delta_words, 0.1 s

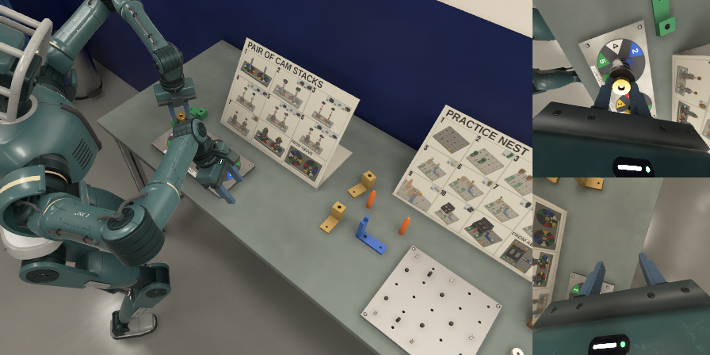R -87 877 606, 43 90 -10, -25 1 -97, 60. L -267 905 899, 0 100 0, 95 0 31, 30. Base. Camera 1038, 0 81 59, 100 0 0

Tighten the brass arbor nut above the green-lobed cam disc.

R right 0 L right 0 ccw 2 close 12 B500500500
